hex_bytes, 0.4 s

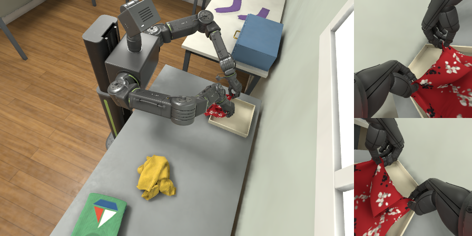R 366 905 635, 6 100 -1, 99 -6 -14, 0, tips 13 37 102, 18 49 105, 3 51 105, -11 46 102, -23 48 92. L 419 905 754, 5 100 -4, -76 6 65, 0, tips 13 -36 102, 18 -49 104, 4 -48 104, -11 -46 102, -23 -48 92. Base. Camera 1797, 8 84 54, 99 -10 0

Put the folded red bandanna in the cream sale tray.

79496A8F98497FC832FFF8008008008008008008008008008008008008008008007936978FA7B27EE7D2FFF800800800800800800800800800800800800800800800800800800
